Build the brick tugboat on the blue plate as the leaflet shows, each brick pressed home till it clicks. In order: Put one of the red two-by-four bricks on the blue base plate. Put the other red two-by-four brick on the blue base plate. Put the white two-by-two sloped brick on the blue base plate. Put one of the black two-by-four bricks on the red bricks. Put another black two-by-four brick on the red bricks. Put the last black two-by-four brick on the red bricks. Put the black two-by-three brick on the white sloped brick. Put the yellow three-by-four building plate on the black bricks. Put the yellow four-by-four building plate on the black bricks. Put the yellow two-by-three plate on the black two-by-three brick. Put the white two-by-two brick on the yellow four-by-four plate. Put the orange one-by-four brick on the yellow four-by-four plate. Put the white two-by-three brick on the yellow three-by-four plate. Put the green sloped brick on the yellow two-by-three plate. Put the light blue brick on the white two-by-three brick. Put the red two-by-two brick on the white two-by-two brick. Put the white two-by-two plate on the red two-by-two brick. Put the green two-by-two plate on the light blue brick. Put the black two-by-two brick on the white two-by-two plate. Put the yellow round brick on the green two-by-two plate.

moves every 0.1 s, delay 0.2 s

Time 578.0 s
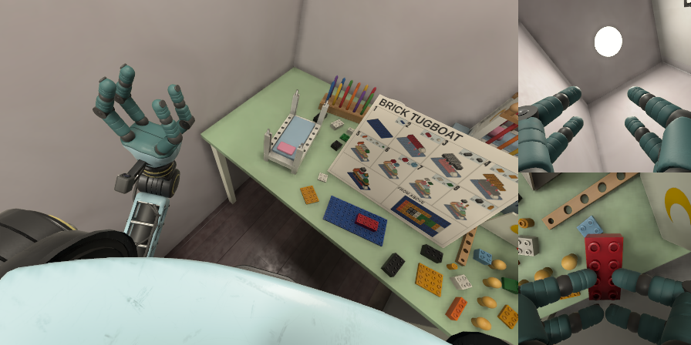C559 R683633263500600500594500534012t519486608i519514609m481508606r481491606e627572212 L468539305530405507592527473046t519531631i519468631m481469631r481531631e436610229 E514559

R481477507500481500500
R469483512500469500500
R456492517500457500500
R448498520500448500500
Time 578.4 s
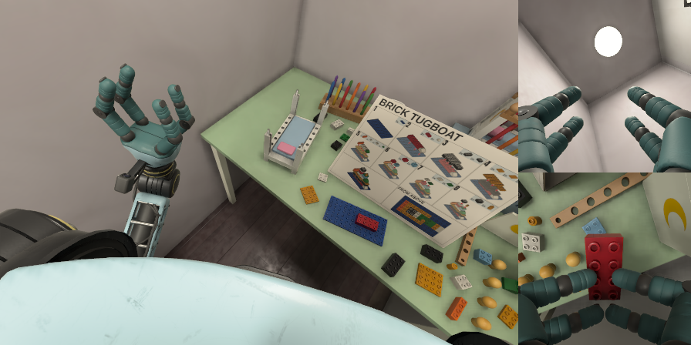C559 R681628264500600500591500541012t519486608i519514609m481508606r481491606e627570210 L468539305530405507592527473046t519531631i519469631m481469631r481531631e436610229 E514559

R442502522500442501500
R440503522500440501500
R439505523500439501500
R439507523500439501500e502494499
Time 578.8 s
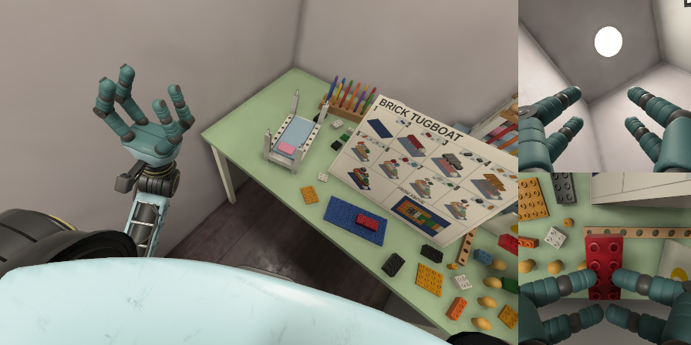C559 R666626270501600500558499582012t519486608i519514609m481508606r481491606e625571205 L468539305530405507593527473046t519531631i519469631m481469631r481531631e436610229 E514559

R440509524500439501500e505490504
R440511523500439501500e507487508
R440512524500439501500e508487514
R439512523500439501500e507493519
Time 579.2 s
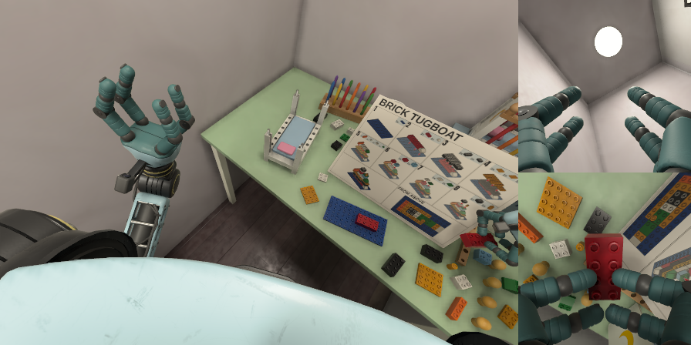C559 R647628278501600500493500600012t519486608i519514609m481508606r481491606e626570204 L468539305530405507593527473046t519531631i519469631m481469631r481531631e436610229 E514559

R439512523500439501500e503505522
R440512523500439501500e497521524
R440512524500439501500
R440511525500439501500
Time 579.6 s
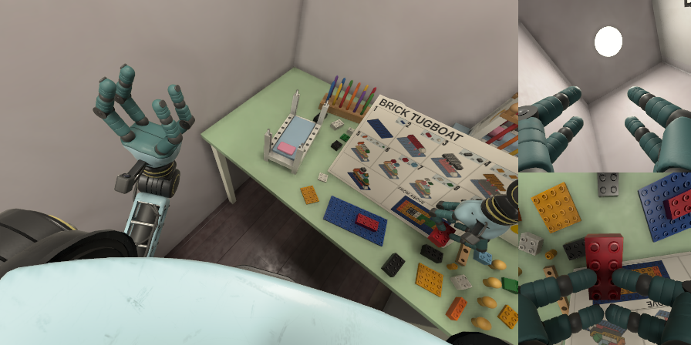C559 R628631285501600499432501573012t519486608i519514609m481508606r481491606e628567210 L468539305530405507593527473046t519531631i519469631m481469631r481531631e436610229 E514559

R440511525500439501500
R440511524500439501500
R440511524500439501500
R440511523501440501500
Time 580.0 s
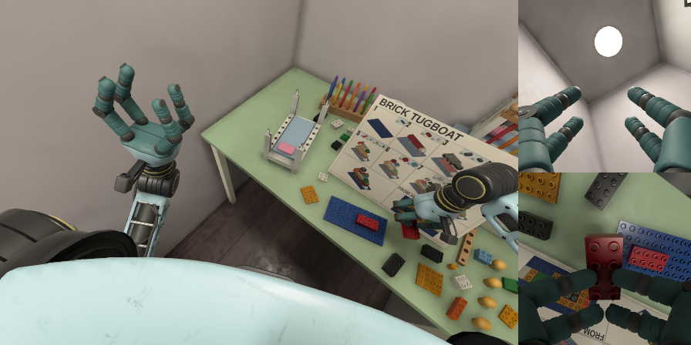C559 R609635293501600499401501513012t519486608i519514609m481508606r481491606e625578219 L468539305530405507593527473046t519531631i519469631m481469631r481531631e436610229 E514559

R442511523501442501500
R446512521501445500500
R454516518500453500500
R463520514500462500500
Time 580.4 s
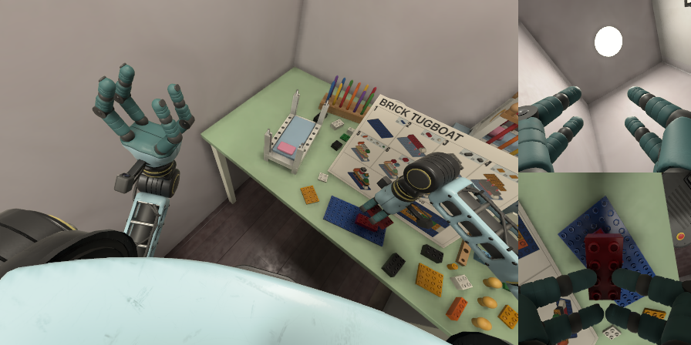C559 R589638301500600500415500447012t519486608i519514609m481508606r481491606e619586231 L468539305530405507593527473046t519531631i519469631m481469631r481531631e436610229 E514559

R475525509500475501500
R486526505501485501500
R494520501
R498511500
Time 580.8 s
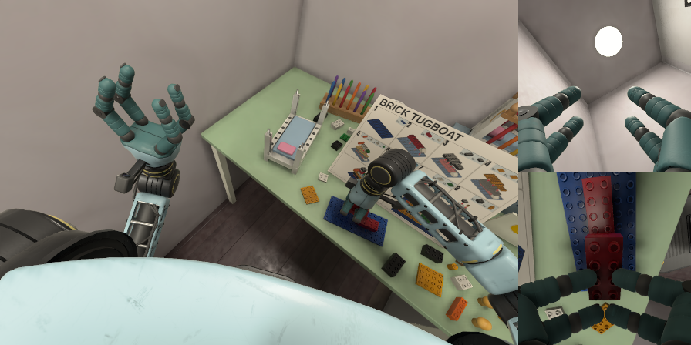C559 R576644306501600499448500414012t519486608i519514609m481508606r481491606e614590240 L468539305530405507593527473046t519531631i519469631m481469631r481531631e436610229 E514559

hold
hold
hold
R499509500
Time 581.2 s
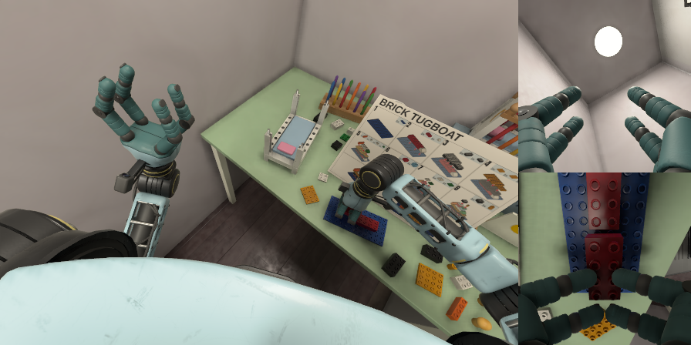C559 R575649307500600500454500411012t519486608i519514609m481508606r481491606e612592241 L468539305530405507593527473046t519531631i519468631m481469631r481531631e436610229 E514559

R499516500500500499500
R499520500
R501517500
R502512499
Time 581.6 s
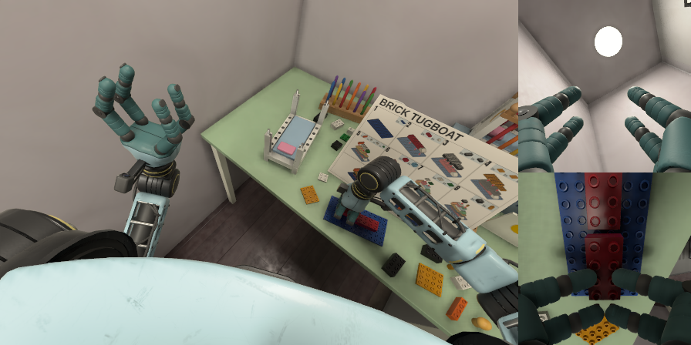C559 R574652307500600500454500411012t519486608i519514609m481508606r481491606e612592241 L468539305530405507593527473046t519531631i519469631m481469631r481531631e436610229 E514559

R503508498
hold
R502503500
R501502500
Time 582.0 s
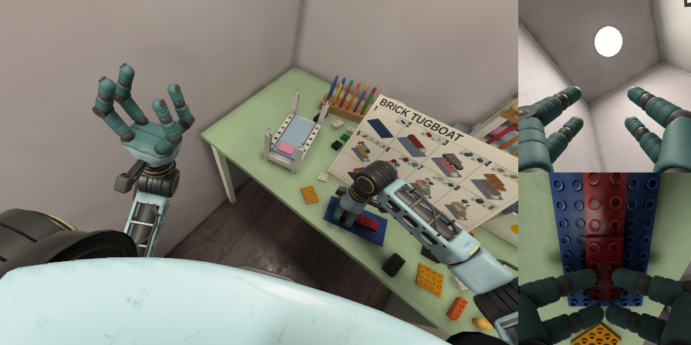C559 R575656307501600500454500411012t519486608i519514609m481508606r481491606e611593240 L468539305530405507593527473046t519531631i519469631m481469631r481531631e436610229 E514559

R500502499t500504498m500499500r500501500
R499502497m500499499r500501499
hold
R499502498
R500503500
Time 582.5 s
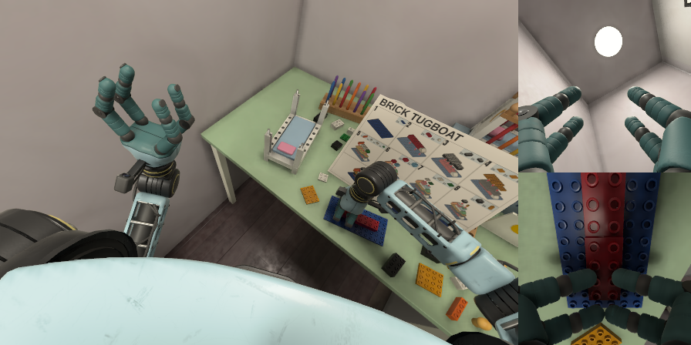C559 R575656307501600500454500411012t519486608i519514609m481508606r481492606e611593240 L468539305530405507593527473046t519531631i519468631m481469631r481531631e436610229 E514559

R500507500
R500511500
R500514500
R500515500i500493497
R500514499t500505498i500492497m500498499r500502499
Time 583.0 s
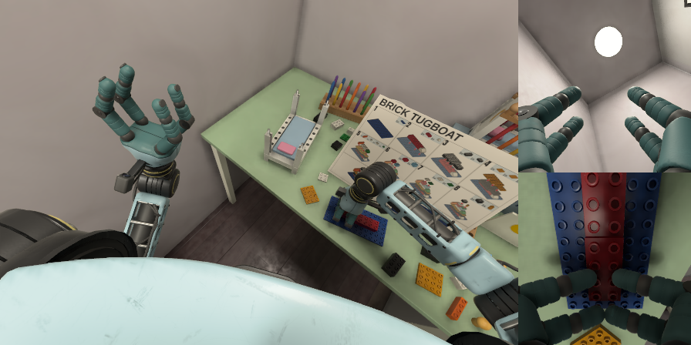C559 R575656307501600500454501411013t519486608i519514608m481508605r481492605e611593240 L468539305530405507593527473046t519531631i519469631m481469631r481531631e436610229 E514559

R500511500t500506497i500489495m500497498r500503498
R500506500t500507497i500488494m500495497r500505497
R500500500
R500499500i500487494m500496497r500504497
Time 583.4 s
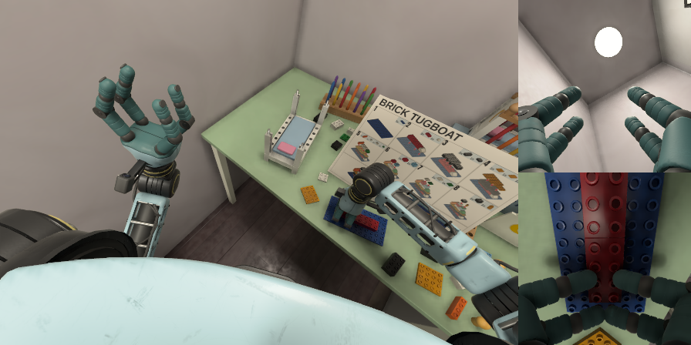C559 R576658307502600500454501411013t519486606i519515606m481507605r481493605e611594241 L468539305530405506593527473046t519531631i519469631m481469631r481531631e437610229 E514559

R500499500i500488494
Rm500498498r500502498
Rt500506496i500490494m500499499r500501499
Rt500505497i500491495m500501500r500500501
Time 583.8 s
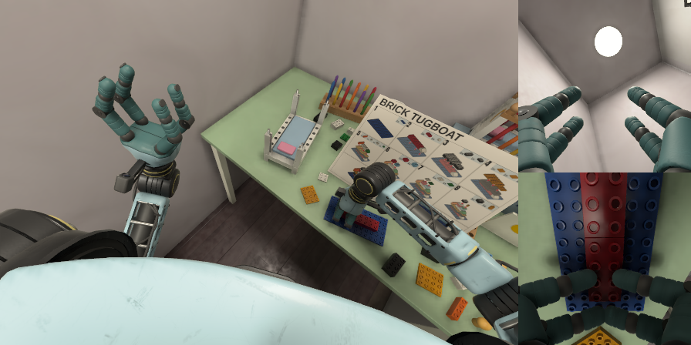C559 R575657307501600500454500411013t519486608i519514608m481506604r481494604e611593240 L468539305530405507593527473046t519531631i519469631m481469631r481531631e436610229 E514559

Ri500492495r500499500
Ri500493496m500501501r500499501
Rt500504498
R499500499t500502499i500497498
Rt500500499i500499500m500500499r500501500
Rt500498500i500502500m500502500r500498500
Rt500496500i500504500m500504500r500496500
Rm500505500r500495500
Rt500499500i500502500m500507502r500493502
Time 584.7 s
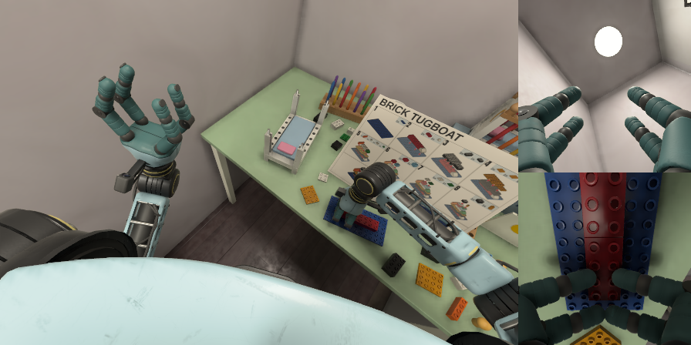C559 R575657307501600500454500411013t519485608i519514608m481508605r481492606e611593240 L468539305530405507593527473046t519531631i519469631m481469631r481531631e436610229 E514559

Rm500506503r500494503
Rt500500501m500505503r500495503
R500498500
R500495500r500498501
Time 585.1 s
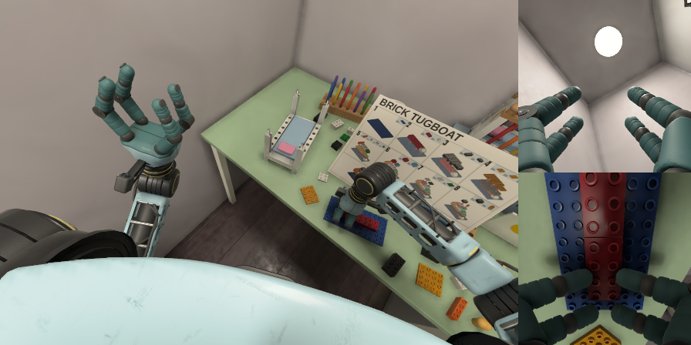C559 R575657307501600500454500411019t519482608i519517609m481514607r481486607e611593240 L468539305530405507593527473046t519531631i519469631m481469631r481531631e436610229 E514559

R500486500i500500501
R500476499
R500460499t500501500
R500442499
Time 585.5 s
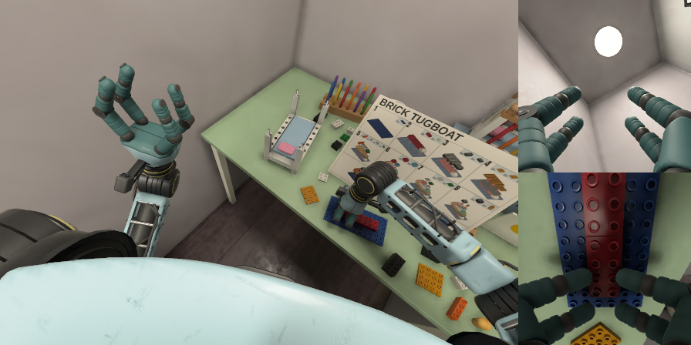C559 R575655307501600500454500411020t519482609i519517609m481517608r481483609e611593240 L468539305530405507593527473046t519531631i519469631m481469631r481531631e436610229 E514559

R500433500e508487508
R500432499e507485511
R499442499e508482513
R500454499e511478513
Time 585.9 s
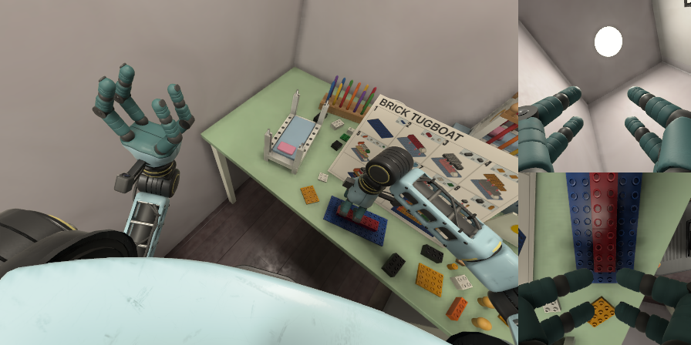C559 R575638307501600501453501412019t519483609i519518609m481517608r481483609e614589241 L468539305530405507593527473046t519531631i519469631m481469631r481531631e436610229 E514559

R500470500e510481510
R500484500
hold
hold
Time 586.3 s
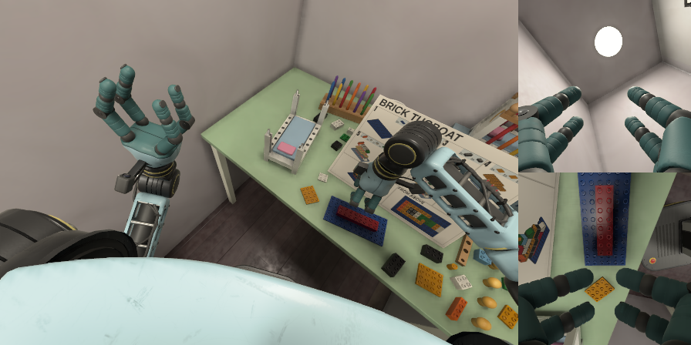C559 R575622307501600501454501411019t519483609i519518609m481517608r481483609e617583245 L468539305530405507593527473046t519531631i519468631m481469631r481531631e436610229 E514559

hold
hold
Re507488501
Re513476503
Re516467505
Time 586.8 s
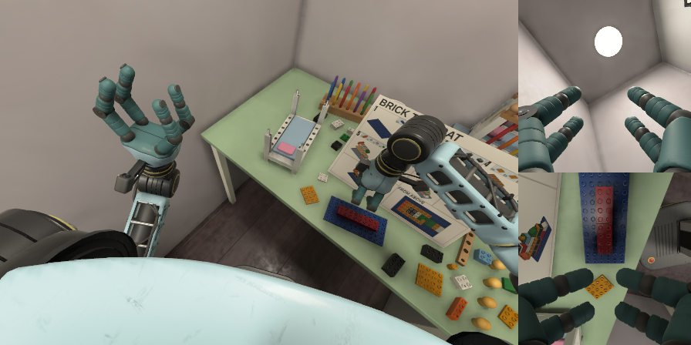C559 R575620307501600500454500411019t519483609i519518609m481517608r481483609e618582246 L468539305530405507593527473046t519531631i519469631m481469631r481531631e436610229 E514559

Re515465505
Re513465505
R500500499500501501500e510467505
Re507477503
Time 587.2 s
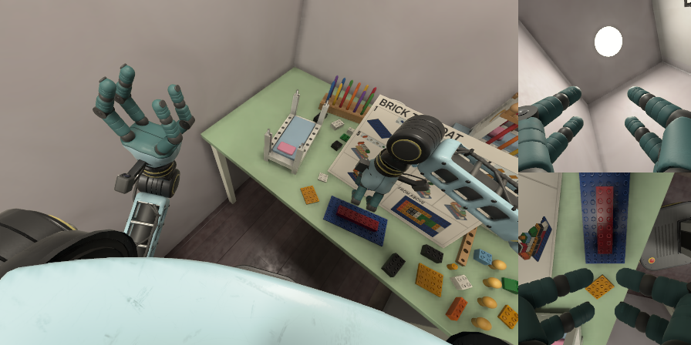C559 R575620307501600500454501411019t519483609i519518609m481517608r481483609e622573248 L468539305530405507593527473046t519531631i519469631m481469631r481531631e436610229 E514559

hold
hold
hold
hold
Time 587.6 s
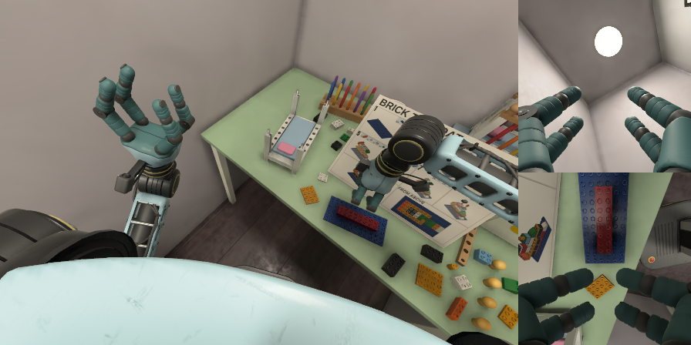C559 R575620307500600500453500412019t519483609i519518609m481517608r481483609e625565249 L468539305530405507593527473046t519531631i519469631m481469631r481531631e436610229 E514559

hold
B505497507
B514491520
B526483535
B536477549
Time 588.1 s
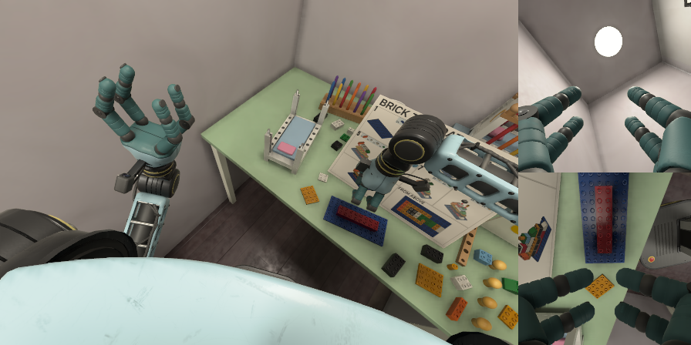C559 R575620307500600500453500412019t519483609i519518609m481517608r481483609e625564249 L468539305530405506593527473046t519531631i519469631m481469631r481531631e436610229 E514559

B544473560
B550470569
B554468573
B556468575
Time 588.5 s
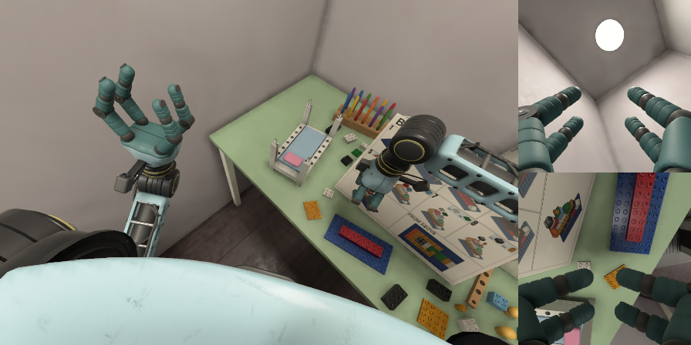C559 R575620307500600500453500412019t519483609i519518609m481517608r481483609e624564249 L468539305530405507592527473046t519531631i519469631m481469631r481531631e436610229 E514559

B554469573
B549471567
B542474558
B534479546
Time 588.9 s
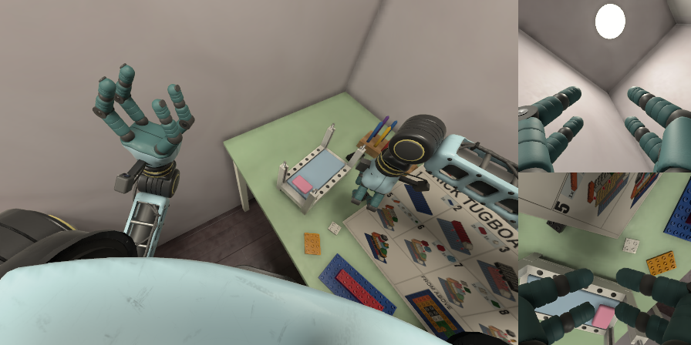C559 R575620307500600500453500412019t519483609i519518609m481517608r481483609e624564249 L468539305530405507592527473046t519531631i519469631m481469631r481531631e435610229 E514559

B524485533
B512492517
hold
hold
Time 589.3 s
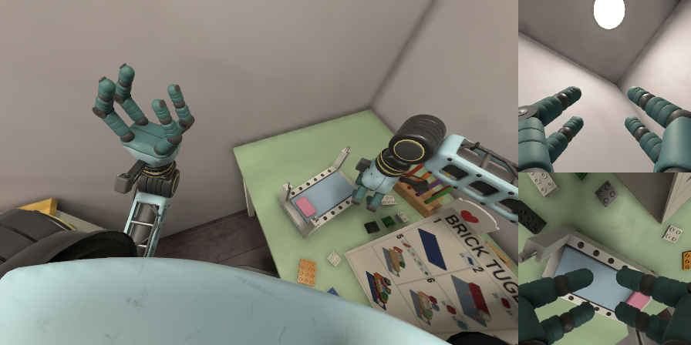C559 R575620306500600500453500412019t519483609i519518609m481517608r481483609e624564248 L468539305530405507592527473046t519531631i519469631m481469631r481531631e435610228 E514559

hold
hold
hold
hold
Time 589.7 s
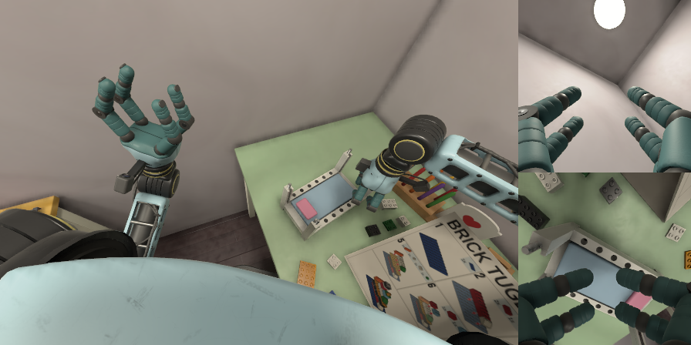C559 R575620307500600500453500412019t519483609i519518609m481517608r481483609e625564249 L468539305530405506593527473046t519531631i519468631m481469631r481531631e436610229 E514559

hold
R502490499500503500500
R506480499500508500500
R515476498500519500500
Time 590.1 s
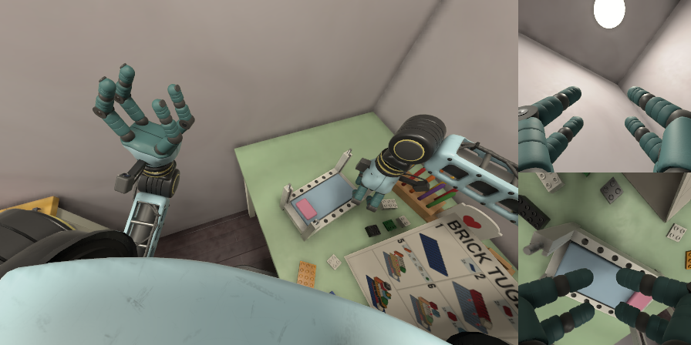C559 R575620307500600500453500412019t519483609i519518609m481517608r481483609e625564249 L468539305530405507593527473046t519531631i519469631m481469631r481531631e436610229 E514559

R523480496500530500500
R533488495500541500500
R539493494500549500500
R543496494500554500500
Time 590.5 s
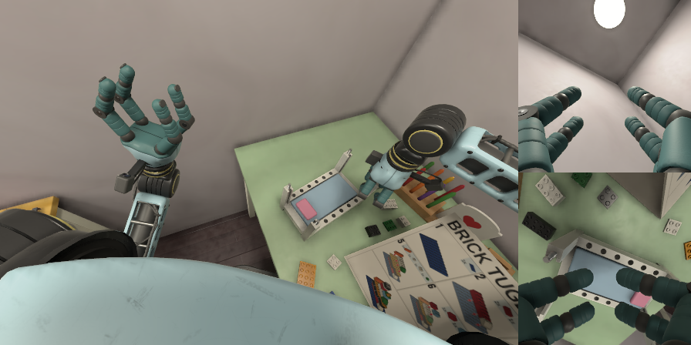C559 R579613306500600500439500421019t519483609i519518609m481517608r481483609e626562246 L468539305530405507593527473046t519531631i519469631m481469631r481531631e436610229 E514559

R544497494500556500500
R544497494500557500500
R544497494500557500500
R544497494500556500500
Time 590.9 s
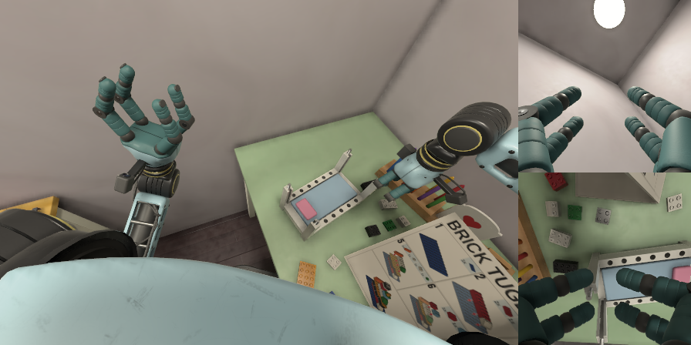C559 R592611304500600500405500467019t519483609i519518609m481517608r481483609e629559238 L468539305530405507592527473046t519531631i519469631m481469631r481531631e436610229 E514559

R544497494500556500500
R544498494500556499500
R544498494500556499500
R542498494500554499500
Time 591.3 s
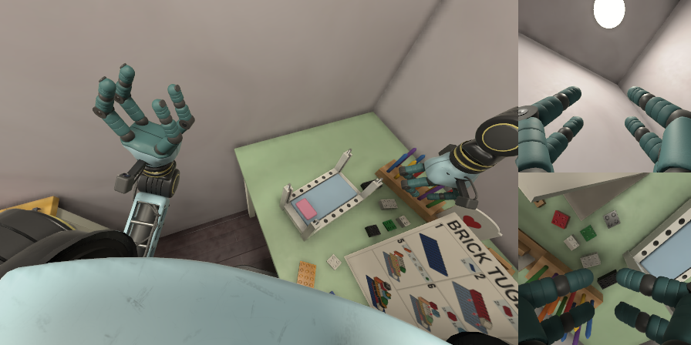C559 R607610303499600500405499531019t519483609i519518609m481517608r481483609e631556230 L468539305530405507592527473046t519531631i519468631m481469631r481531631e436610229 E514559

R539499494500551500500
R534505495500544500500
R527512496500535500500
R518519497500524499500
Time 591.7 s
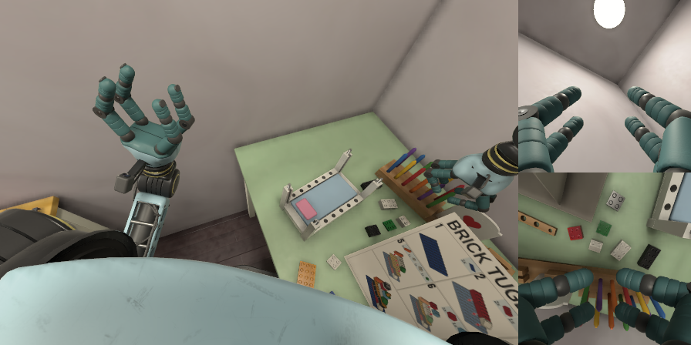C559 R621609301500600500440500580019t519483609i519518609m481517608r481483609e632554225 L468539305530405507592527473046t519531631i519469631m481469631r481531631e436610229 E514559

R510522498500514499500
R504518499
hold
hold
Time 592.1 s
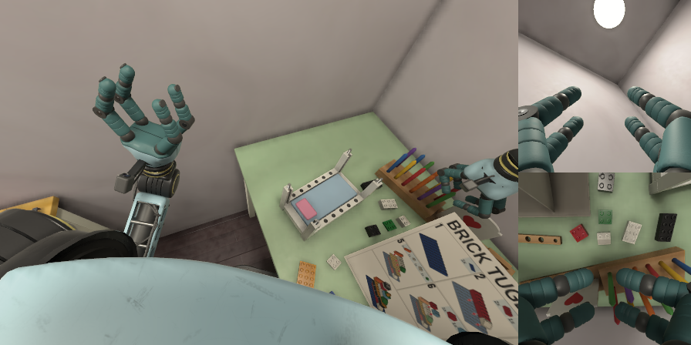C559 R628614300500600500470500595019t519483609i519518609m481517608r481483609e632554224 L468539305530405507592527473046t519531631i519469631m481469631r481531631e436610229 E514559

hold
hold
R500515499500499500500
R499532499500498500500e499505504
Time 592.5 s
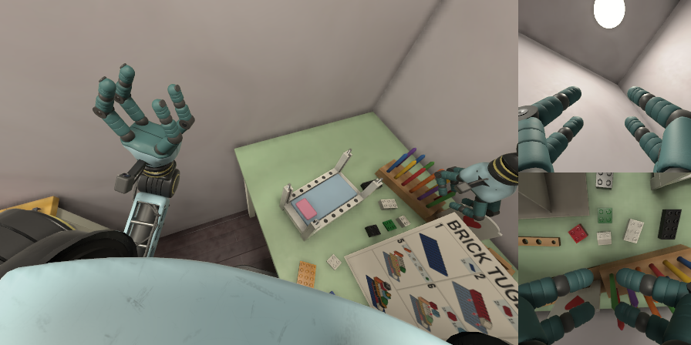C559 R628616300500600500472500596019t519483609i519518609m481517608r481483609e632555224 L468539305530405507593527473046t519531631i519469631m481469631r481531631e436610229 E514559

R499555500500497500500e498511507
R499570500500496500500e497516511
R498575499500495500500
R498571499501495500500
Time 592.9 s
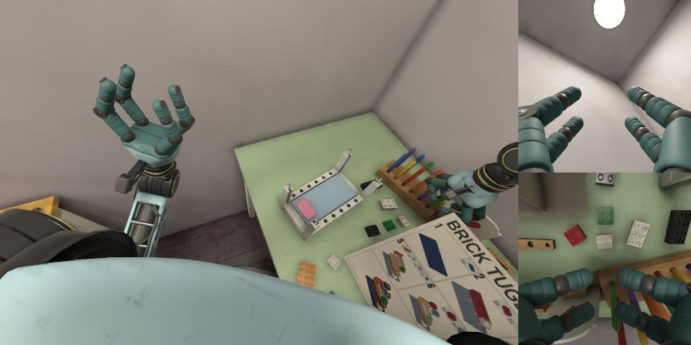C559 R628628300500600500470500595019t519483609i519518609m481517608r481483609e632557225 L468539305530405507593527473046t519531631i519468631m481469631r481531631e436610229 E514559

R498558499501496500500
R498544499
R499526499
R499513499
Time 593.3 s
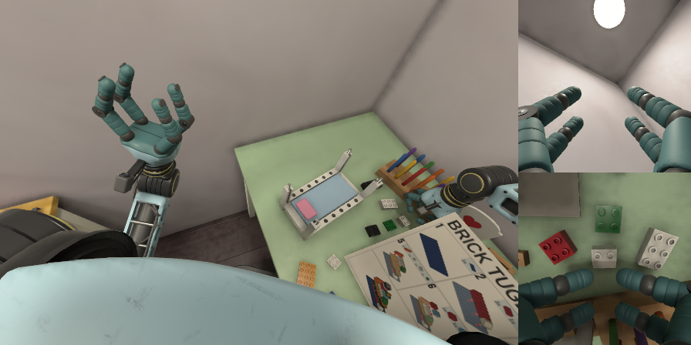C559 R628649300499600500465500594019t519483609i519518609m481517608r481483609e630563229 L468539305530405507592527473046t519531631i519469631m481469631r481531631e436610229 E514559

hold
hold
hold
hold
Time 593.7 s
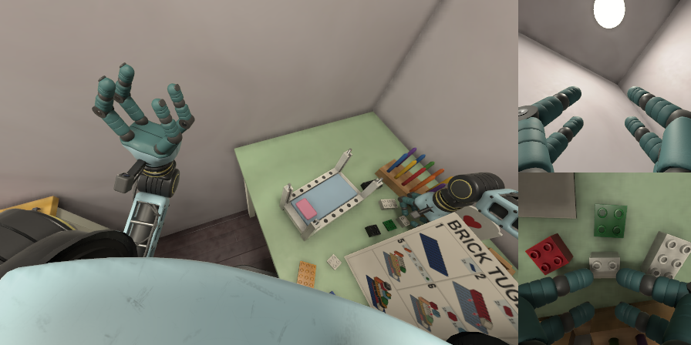C559 R628654300500600500464500593019t519483609i519518609m481517608r481483609e629566231 L468539305530405507593527473046t519531631i519469631m481469631r481531631e436610229 E514559

R500504500
R499508500500499499500
R499510500
R499510500
R499508500500500500500
R500506499t500504500i500495500m500496501r500505501
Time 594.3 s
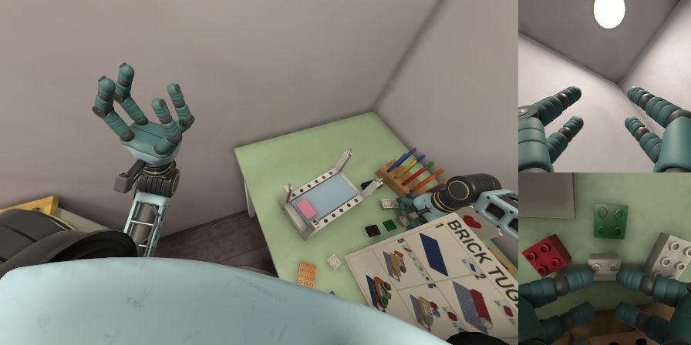C559 R628656300500600500464500593019t519483609i519518609m481517608r481483609e629567231 L468539305530405507593527473046t519531631i519469631m481469631r481531631e436610229 E514559

Rt500504498i500494497m500495498r500505498
Rt500503500i500496500m500496501r500504500
Rt500504497i500493496m500495497r500505496
Rt500508494i500488491m500491493r500509493
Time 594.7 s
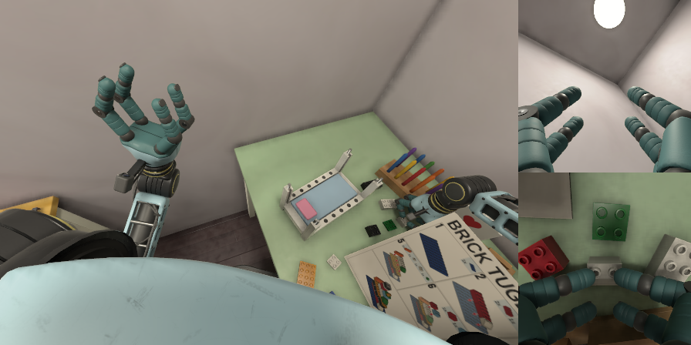C559 R628657300500600500464500593015t519485609i519515609m481515609r481486609e628568232 L468539305530405507593527473046t519531631i519469631m481469631r481531631e436610229 E514559

Rt500510493i500485489m500489491r500511491
Rt500509493i500486490m500493495r500507495
R499499500t500510494i500486491m500497499r500503499
R499494500t500509495i500487492m500499501r500501501
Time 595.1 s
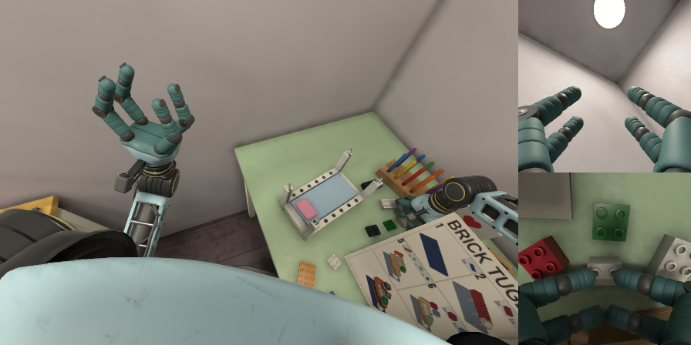C559 R628657300500600500464500593015t519485609i519515609m481507603r481493603e628568232 L468539305530405507593527473046t519531631i519469631m481469631r481531631e436610229 E514559

R500481500t500508495i500488493m500500501
R500465500t500507496i500489493r500500501
R500443500t500505497i500490493m500501501r500499501
R499426499i500491494m500502501r500498501
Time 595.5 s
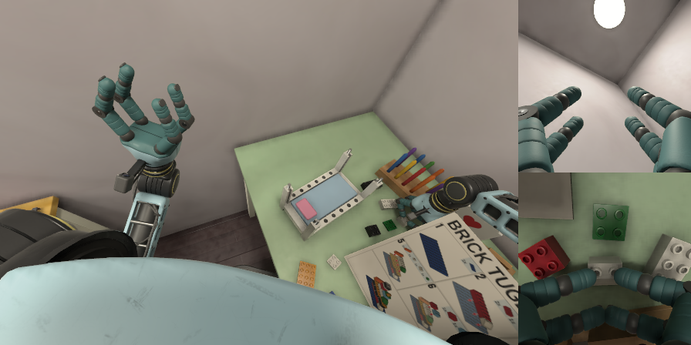C559 R628655300500600500464500593014t519486609i519516610m481507604r481494604e629567231 L468539305530405507593527473046t519531631i519469631m481469631r481531631e436610229 E514559

R499414499t500504498i500492495m500503502
R499409499r500498501
R499407499
R499407499
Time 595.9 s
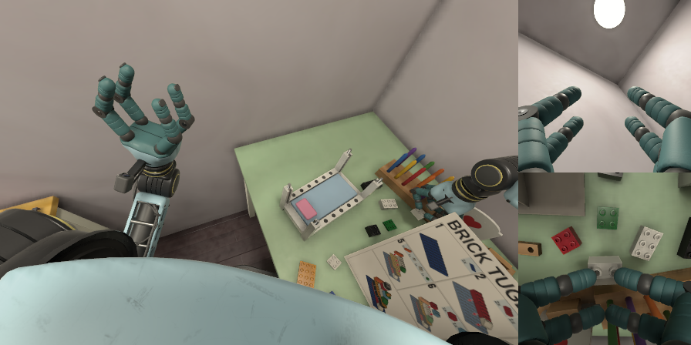C559 R628634300501600501464500593014t519486609i519516610m481508606r481492605e631559226 L468539305530405507593527473046t519531631i519469631m481469631r481531631e436610229 E514559

R500413499m500500499
R500423499i500492494
R499439499m500499499e501489507
R499455499i500491494r500501500
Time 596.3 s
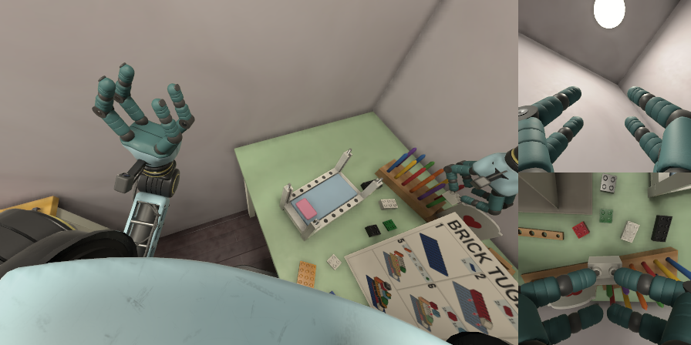C559 R628604300501600501464499593014t519485609i519516610m481510607r481491606e632552223 L468539305530405507593527473046t519531631i519469631m481469631r481531631e436610229 E514559

R499473500t500505497
hold
hold
hold
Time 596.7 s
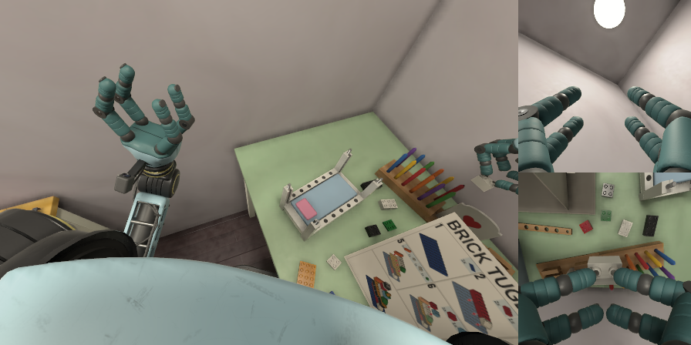C559 R628587300500600500464500593014t519485610i519515610m481509606r481491606e632549225 L468539305530405507593527473046t519531631i519469631m481469631r481531631e436610229 E514559

hold
B499501499
Rt500504498i500492495m500501501r500499501 B495503492
B488508479
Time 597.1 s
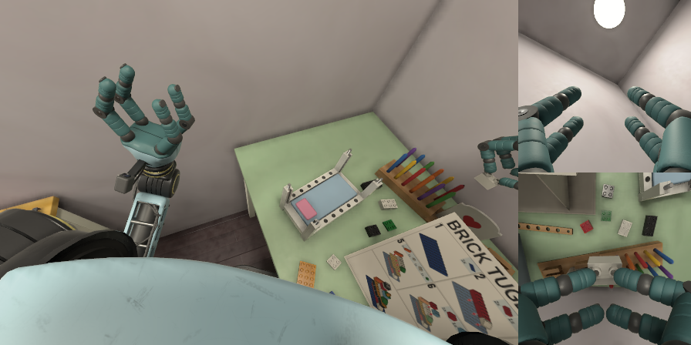C559 R628586300500600500464500593014t519485610i519515610m481509606r481492606e632549226 L468539305530405507593527473046t519531631i519468631m481469631r481531631e436610229 E514559

Rr500499500 B479515463
Ri500493495 B470522450
B463527439
B459530431
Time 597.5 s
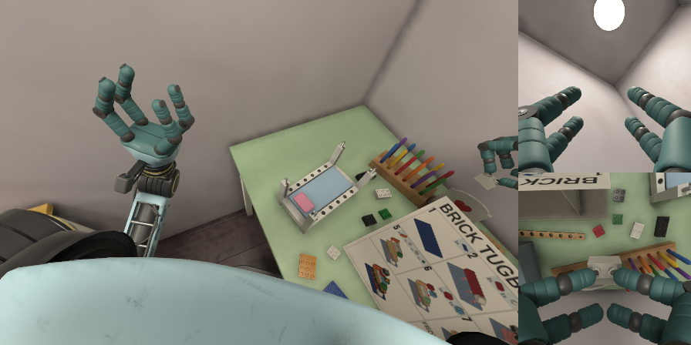C559 R628586299500600500464500593014t519485610i519515610m481510606r481491606e633549229 L468539305530405507592527473046t519531631i519469631m481469631r481531631e436610228 E514559

B458532426
B458533425
B459532428
B462529434
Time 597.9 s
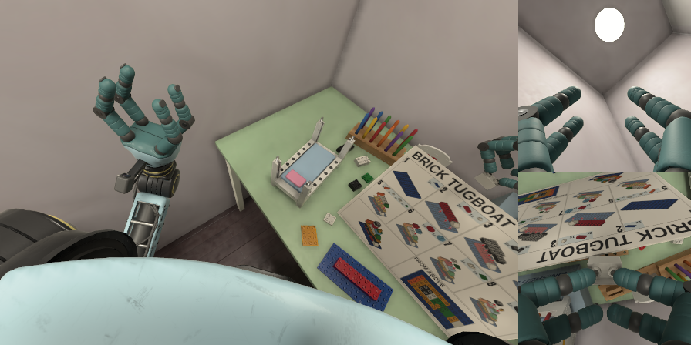C559 R628586300500600500464500593014t519485610i519515610m481510606r481491606e634549231 L468539305530405507592527473046t519531631i519469631m481469631r481531631e438610229 E514559

B467524444
B474519456
B483512470
B492506485
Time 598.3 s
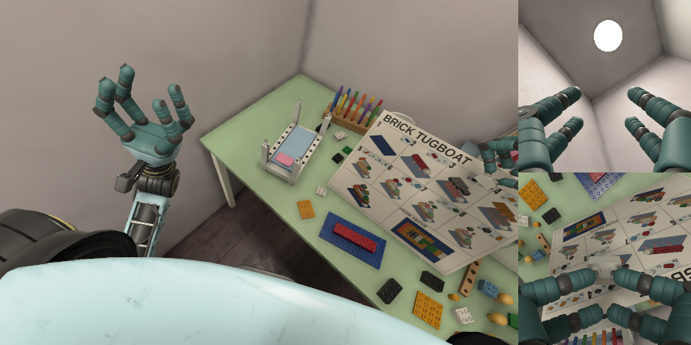C559 R628586300500600500464500593014t519485610i519515610m481510606r481491606e634549230 L468539305530405506593527473046t519531631i519469631m481469631r481531631e438610230 E514559

hold
hold
hold
hold
